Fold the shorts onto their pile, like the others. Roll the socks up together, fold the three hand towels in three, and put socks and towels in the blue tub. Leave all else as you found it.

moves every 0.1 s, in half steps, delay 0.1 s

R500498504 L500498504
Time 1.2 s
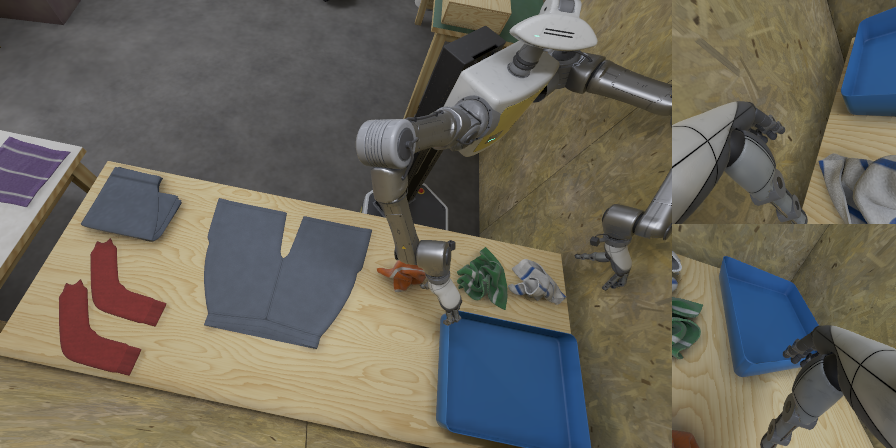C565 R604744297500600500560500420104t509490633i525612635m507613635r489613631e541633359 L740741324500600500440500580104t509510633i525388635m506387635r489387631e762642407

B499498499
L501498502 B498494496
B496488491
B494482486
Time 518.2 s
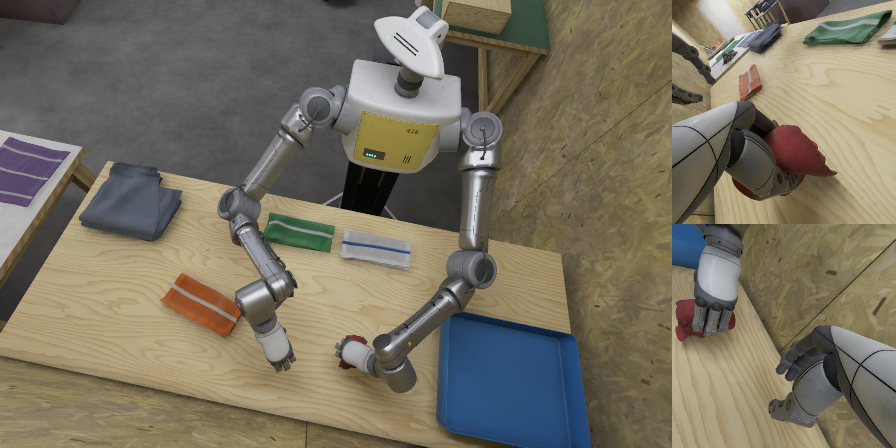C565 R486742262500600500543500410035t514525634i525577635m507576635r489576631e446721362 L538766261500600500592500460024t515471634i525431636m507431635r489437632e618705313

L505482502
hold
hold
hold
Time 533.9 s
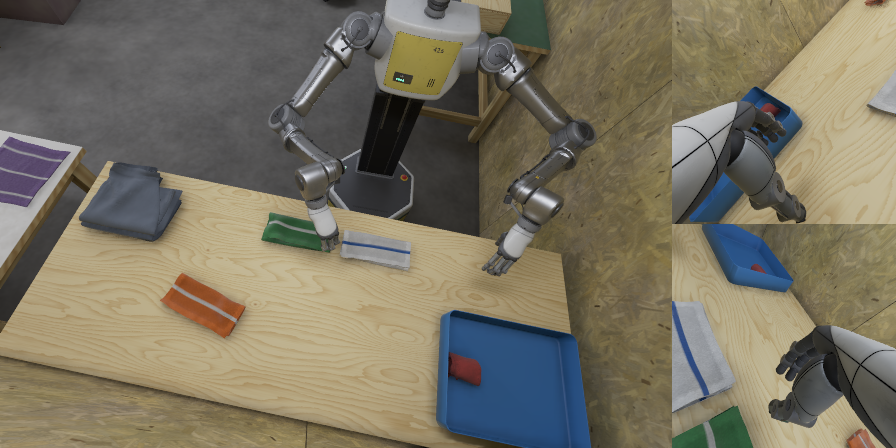C565 R515742348500600500542500409035t514525634i525577635m507576635r489576631e476721448 L654740335500600500548500588094t510504634i525394635m507394635r488394631e720696427

hold
hold
hold
hold
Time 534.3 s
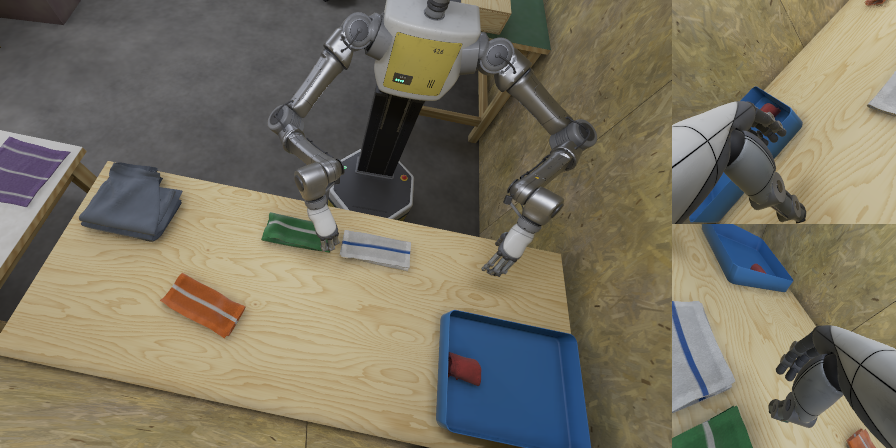C565 R515742348500600500542500409035t514525634i525577635m507576635r489576631e476721448 L654739335500600500548500588094t510504634i525394635m507394635r488394631e720696427

hold
hold
hold
R506502508500502500500t500498500i500502500m500503500r500503500 L486502509t500499500i500503500m500502500r500502500
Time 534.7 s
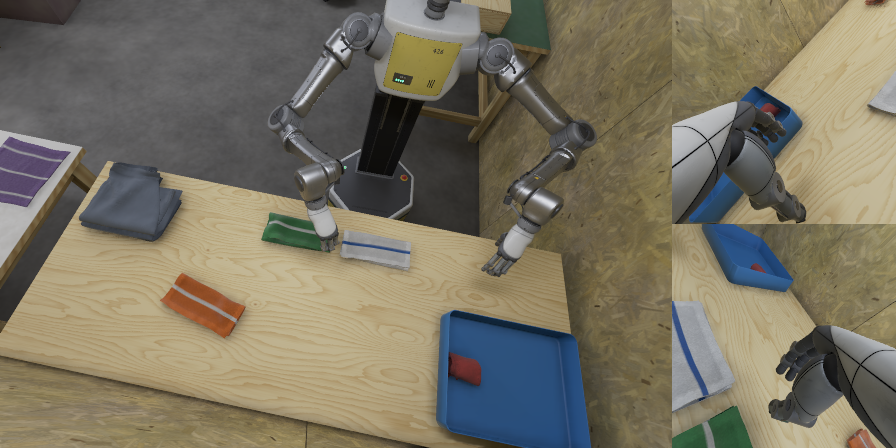C565 R515742348500600500542500409035t514525634i525577635m507576635r489576631e476721448 L654740335500600500548500588094t510504634i525394635m507394635r488394631e720696427

R512508512500504500500t499494500i500506500m500506500r500507500 L472508515500498500500t501496500i500507500m500505500r500505500
R521514517500508500500t499491500i500509500m500509500r500510500 L453516522t501492500i500509500m500508500r500509500
R527516520500510500500t498489500i500511500m500510500r500511500 L440518528500498500500t502490500m500510500r500505500
R531518523500510500500t498489500i500511500m500511500r500511500 L435522531500496500500t501496500i500506500m500505500r500505500
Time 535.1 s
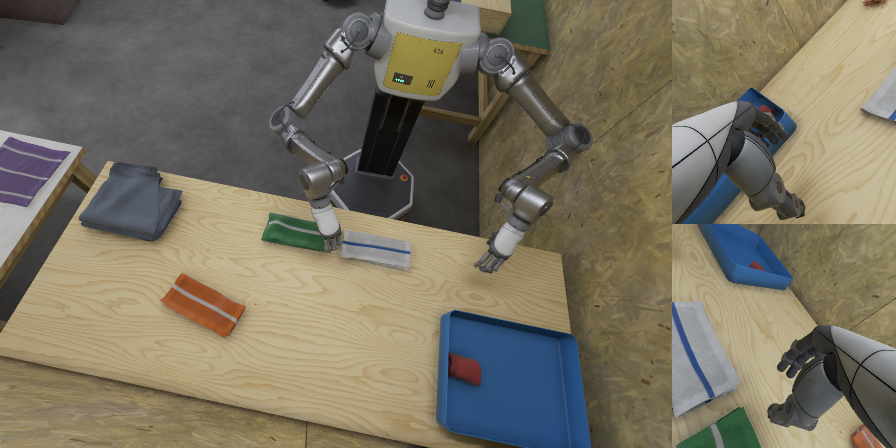C565 R519744350500600500538500408049t513518634i525584635m507584635r488585631e477723449 L647742338500600500547500588081t511498634i525402635m507400635r489400631e718699426

R532520525500510500500t499492500i500508500m500508500r500508500 L435522531t501496500m500505500r500505500
R531520523500510500500t499495500m500505500 L435522531500496500500t500496500i500504500m500501500
R531520523500510500500 L435522531t501484499i499509500m500505499
R529520524500510500500 L435522531500498500500t500499500i500500501m500501500
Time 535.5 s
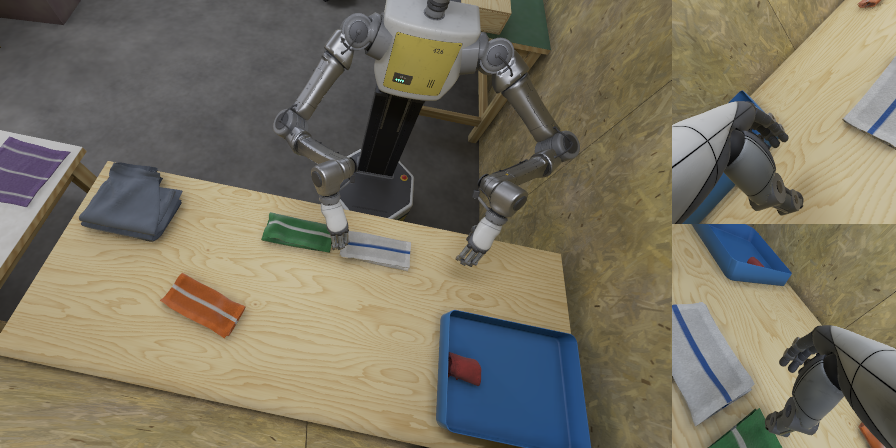C565 R526749355500600500530500405069t512508634i525593635m507593635r488594631e480730452 L631748345501600500544500590066t512489634i525409635m507406635r489406631e711708423

R529520524500508500500 L434520529498498501500i500498500
R531520523500508500500 L434522529500496500500
R531518523500510500500 L437522530
R531520523500510500500 L435522531500498500500
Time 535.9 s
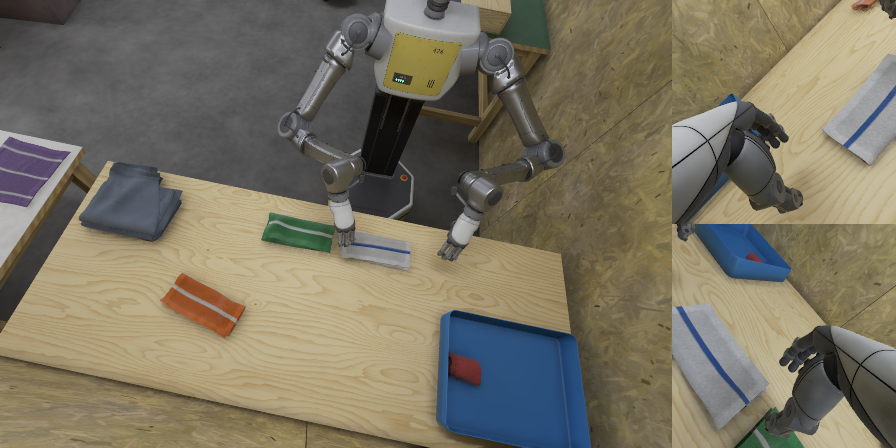C565 R532754360500600500524500403069t512508634i525593635m507593635r488594631e484735455 L617753350500600500542500591069t512492634i525407635m507407635r489406631e702715421

R533518522500510500500 L435522531500496500500
R531520523500510500500 L437522530
R531520523500510500500 L436522528500498500500e453526489
R531520523500510500500 L435522531498498501500e451524490
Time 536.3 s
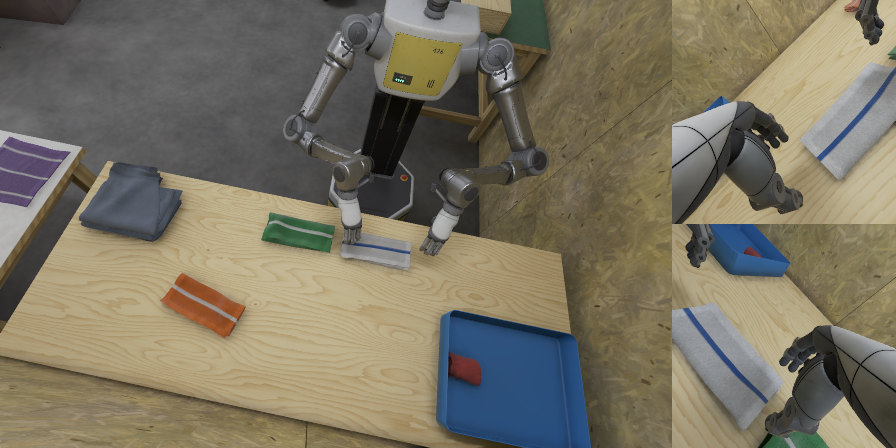C565 R538758364500600500517500401069t512508634i525593635m507593635r488594631e488739457 L605757355501600500540499592069t512492634i525407635m507407635r489406631e695721419

R531520523500510500500 L438520529498496501500
R525516519500508500500 L449516524
R518508514500504500500 L464512517
R511504508500502500500 L481506511
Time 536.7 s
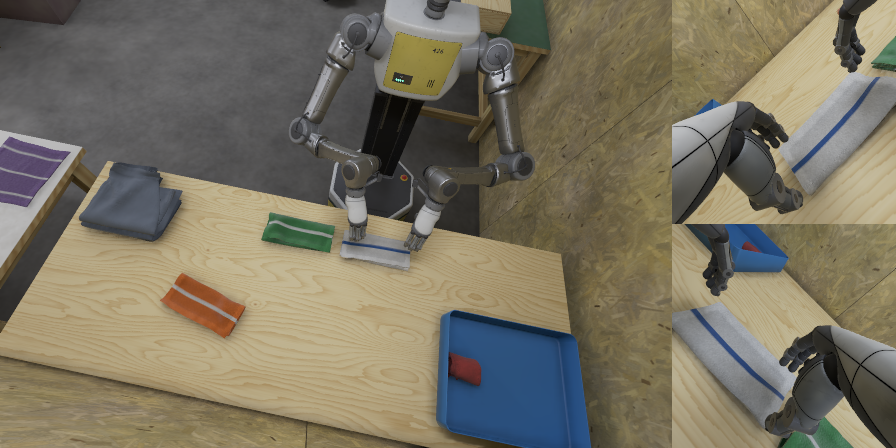C565 R544762368500600500511500401069t512508634i525593635m507593635r488594631e492744459 L593762361500600500538500592069t512492634i525407635m507407635r489406631e685726418

hold
hold
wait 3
L503498501
hold
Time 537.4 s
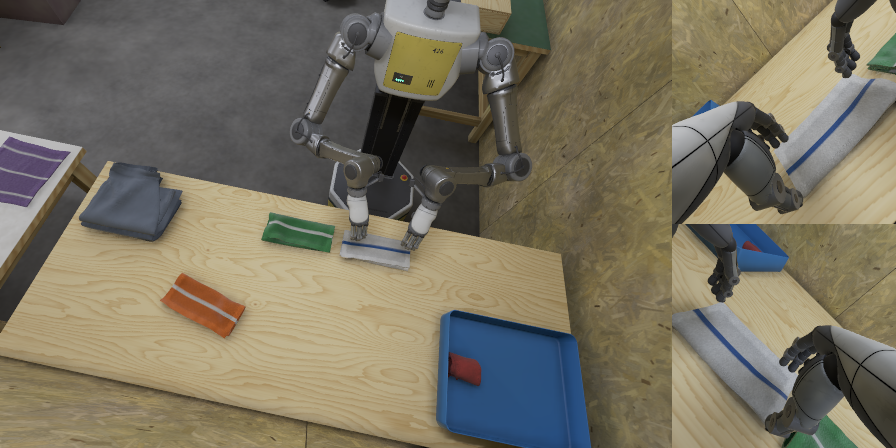C565 R545762368500600500510500401069t512508634i525593635m507593635r488594631e493745460 L592762361500600500538500592069t512492634i525407635m507407635r489406631e683727418

hold
hold
R499506503 L498508501
R496516502 L496516502
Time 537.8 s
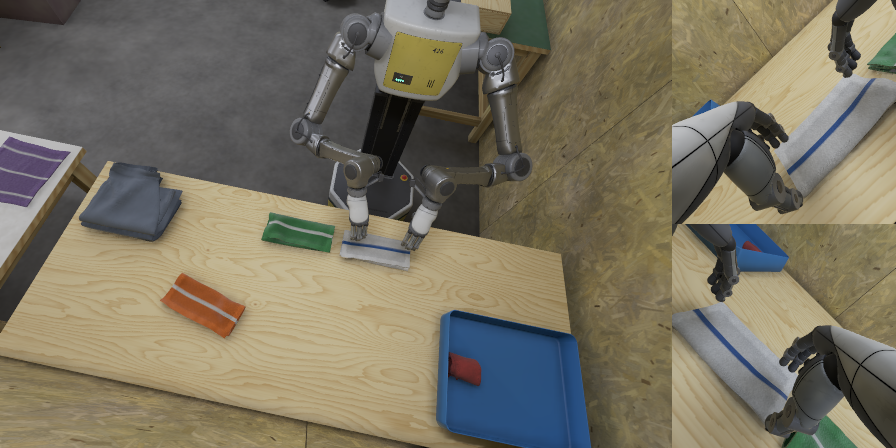C565 R545763368500600500510500401069t512508634i525593635m507593635r488594631e493745460 L592763361500600500538500592069t512492634i525407635m507407635r489406631e683727418

R496528502 L495526503500498500500
R496534502 L496534502
R496538502 L496540502
R496540502 L495538503500500500500
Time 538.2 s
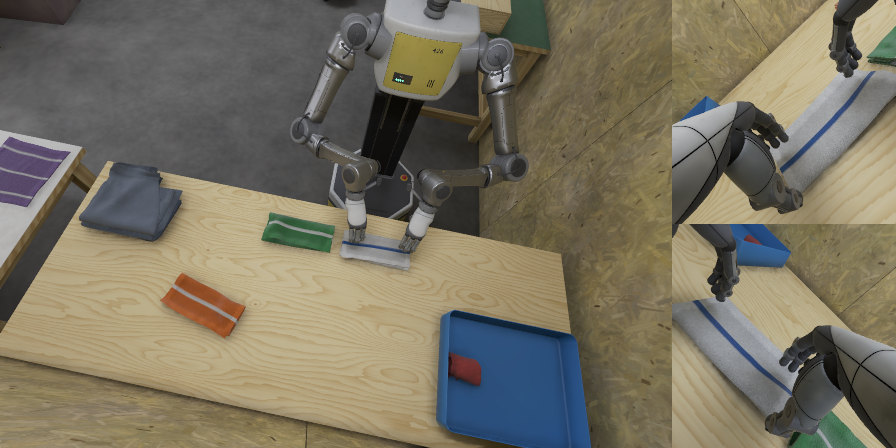C565 R544769368500600500510500401069t512508634i525593635m507593635r488594631e493746462 L591769361500600500537500593069t512492634i525407635m507407635r489406631e682730420

R498540501 L497538504
R499538503 L500538504
R501536511 L502534508
R504530518 L503530516
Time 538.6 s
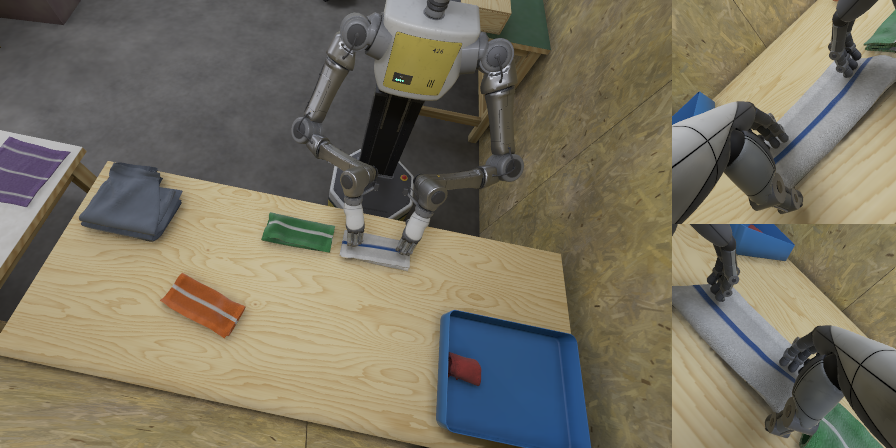C565 R543778368500600500510500401069t512508634i525593635m507593635r488594631e494748465 L590777361500600500537500593069t512492634i525407635m507407635r489406631e681734422

R505516529 L504518527e510510513
R506504537497502499500 L506504537498502501500
R506500541 L506498541
R507500543498502501500 L506500541498500501500
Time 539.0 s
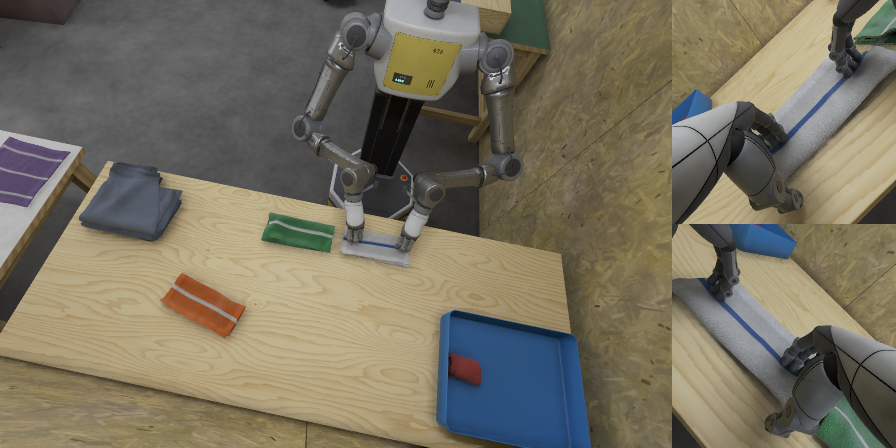C565 R544781375500600499509499400069t512508634i525593635m507594635r488594631e494752473 L591781368500600499538501592069t512492634i525406635m507406635r489406631e683737427

R507500543496500502500 L505500539496500500500
R507502543494500501500 L508502540494502501500
R507502543492502502500 L508502540492502502500
R508502540492502502500e496510535 L505502539494502501500
